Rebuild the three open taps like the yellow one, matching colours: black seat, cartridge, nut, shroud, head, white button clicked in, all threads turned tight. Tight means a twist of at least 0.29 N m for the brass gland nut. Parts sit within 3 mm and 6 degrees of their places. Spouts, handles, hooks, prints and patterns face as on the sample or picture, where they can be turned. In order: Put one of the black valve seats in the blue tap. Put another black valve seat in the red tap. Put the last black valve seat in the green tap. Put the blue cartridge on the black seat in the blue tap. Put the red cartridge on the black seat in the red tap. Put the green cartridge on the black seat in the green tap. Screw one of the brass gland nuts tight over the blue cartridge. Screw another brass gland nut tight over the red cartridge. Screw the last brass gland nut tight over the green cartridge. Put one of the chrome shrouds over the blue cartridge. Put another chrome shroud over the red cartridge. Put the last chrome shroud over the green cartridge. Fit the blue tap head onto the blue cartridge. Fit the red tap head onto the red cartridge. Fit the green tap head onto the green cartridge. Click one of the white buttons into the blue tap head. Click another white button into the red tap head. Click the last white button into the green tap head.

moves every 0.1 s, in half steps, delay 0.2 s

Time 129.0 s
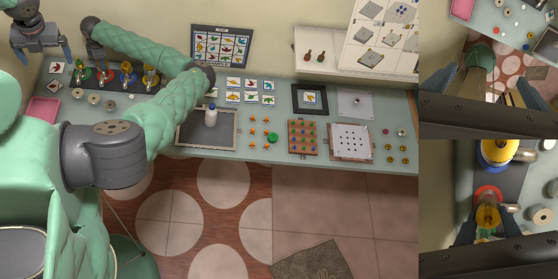C561 R411827518500600500498500400042e513756445 L405714427500600500600500509110e350558371

R497496497500612500500
R499496499500614500500e476536485
R499496499500612500500
R499496499500614500500
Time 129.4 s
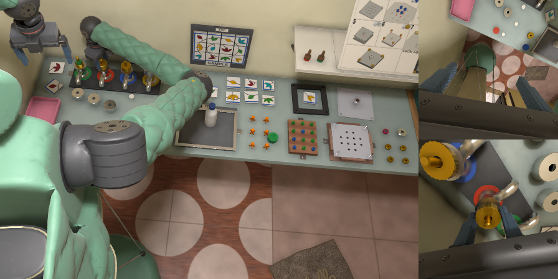C561 R411828518500600500426500433042e510764440 L405714427500600500600500509110e350558371

R499496499500610500500
R499496499500612500500e470538482
R499496499500614500500
R499496499500610500500
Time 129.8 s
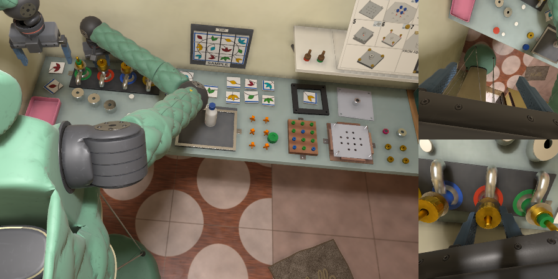C561 R411828518500600500400500497042e506772435 L405714427500600500600500509110e350559371

R499496499500614500500
R499496499500610500500
R499496499500612500500e456538477
R499496499500614500500
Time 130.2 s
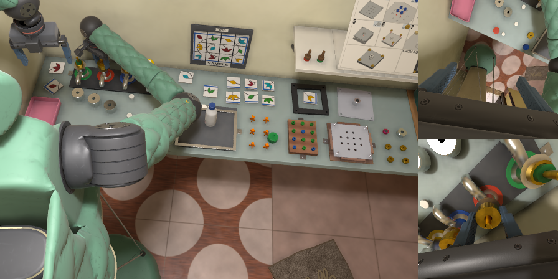C561 R411828518500600500428500569042e500782429 L405714427500600500600500509110e350559371

R499496499500612500500
R499496499501606499500e447534474
R499496499500590500500
R499496499500568500510
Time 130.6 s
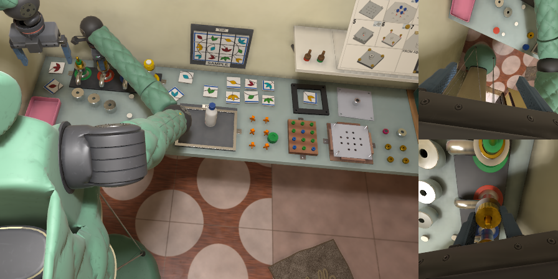C561 R411828518500600500500500600042e491790422 L405714427500600500600500509110e350559371

R499496499500536500509
R497496497500506500500
R496498496500458500500e517480522
R497498497500412500500
